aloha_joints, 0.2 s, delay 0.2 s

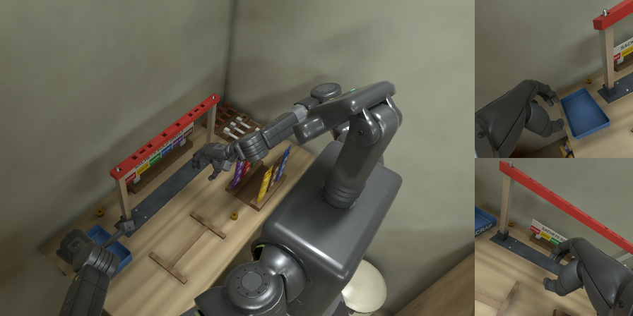R joints 60 54 -88 131 17 -70 91, 400 -137 200, 14 17 -98, 99 1 14, 39, tips 15 20 124, 24 74 125, 6 74 126, -10 40 66, -21 39 59. L joints 72 71 -96 119 30 -43 78, 457 267 203, 14 -17 -98, -99 -1 -14, 35, tips 15 -22 124, 24 -72 126, 7 -72 125, -10 -40 66, -21 -39 59. Torso joints 371. Base. Camera -45 472 1127, 32 -59 -74, -80 -59 11
[1.263, 1.234, -1.683, 2.073, 0.528, -0.751, 1.368, 0.36, 0.015, -0.022, 0.124, 0.024, -0.072, 0.126, 0.007, -0.072, 0.125, -0.010, -0.040, 0.066, -0.021, -0.039, 0.059, 1.049, 0.942, -1.534, 2.294, 0.302, -1.229, 1.580, 0.41, 0.015, 0.020, 0.124, 0.024, 0.074, 0.125, 0.006, 0.074, 0.126, -0.010, 0.040, 0.066, -0.021, 0.039, 0.059, 0.371, 0.000, 0.000, 0.000]

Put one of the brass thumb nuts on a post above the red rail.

[1.216, 1.235, -1.628, 2.073, 0.534, -0.761, 1.348, 0.36, 0.015, -0.022, 0.124, 0.024, -0.072, 0.126, 0.007, -0.072, 0.125, -0.010, -0.040, 0.066, -0.021, -0.039, 0.059, 1.008, 0.940, -1.483, 2.296, 0.306, -1.240, 1.550, 0.41, 0.015, 0.019, 0.124, 0.024, 0.073, 0.125, 0.006, 0.074, 0.126, -0.010, 0.040, 0.065, -0.021, 0.039, 0.059, 0.366, 0.000, 0.000, 0.000]
